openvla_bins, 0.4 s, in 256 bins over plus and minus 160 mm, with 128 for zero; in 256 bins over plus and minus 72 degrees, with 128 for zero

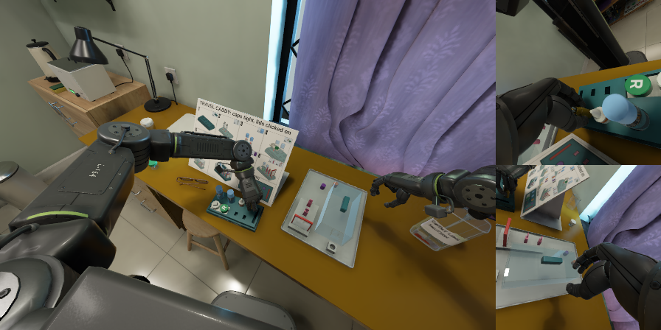R 377 94 497, 0 67 75, -35 -70 62, 27, tips 13 20 104, 20 60 105, 5 59 105, -8 34 56, -18 33 50. L 9 140 628, 13 64 76, -29 -70 65, 13, tips 11 -25 104, 20 -51 105, 5 -50 105, -9 -36 47, -18 -34 44. Base. Head 14 49. Camera 1368, 0 -66 -75

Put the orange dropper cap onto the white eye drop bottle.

122 102 201 129 116 114 91 128 128 128 128 128 128 128 128 128 128 128 128 128 128 128 128 124 123 128 128 128 61 128 130 128 128 125 128 128 125 128 128 129 131 128 129 129 128 128 128 128 128
